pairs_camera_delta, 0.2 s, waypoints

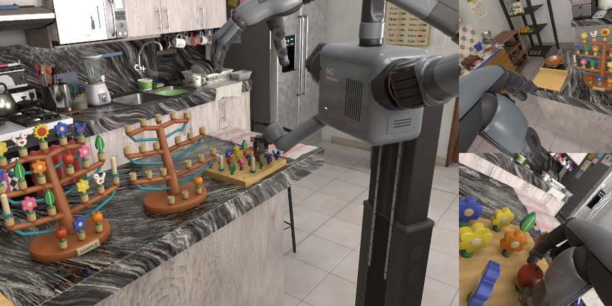R 134 3 1940, -11 80 59, -15 -60 78, 18, tips 17 22 124, 25 69 125, 6 44 71, -13 40 63. L 38 -167 743, -7 77 63, 99 0 11, 96, tips 17 13 122, 29 -106 123, 6 -107 125, -18 -107 121. Base. Camera 743, -3 -94 -35

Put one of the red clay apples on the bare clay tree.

R: position x=+0 y=-1 z=-1 grip=-15 thumb thumb_x=+1 thumb_y=+6 thumb_z=-1 index index_x=+0 index_y=-5 index_z=-1 middle middle_x=+0 middle_y=+0 middle_z=-2 ring ring_x=+0 ring_y=+0 ring_z=-2 | L: position x=+0 y=+0 z=+0 | base forward=+0 left=+0 turn_left=+0.0
